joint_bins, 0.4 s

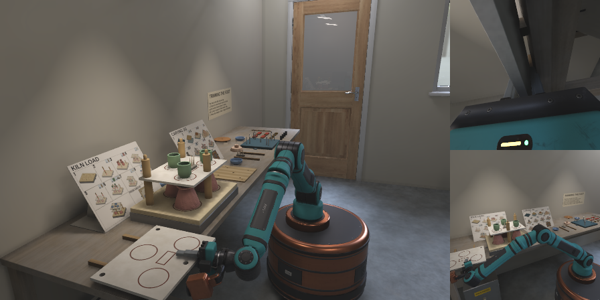R joints -64 48 70 -96 78 29, 701 839 22, 98 -21 -1, -1 0 -100, 20. Base. Camera 533 1759 648, 1 -96 -27, -100 0 -3

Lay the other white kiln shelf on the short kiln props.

129 129 127 127 127 128 46 128 128 128
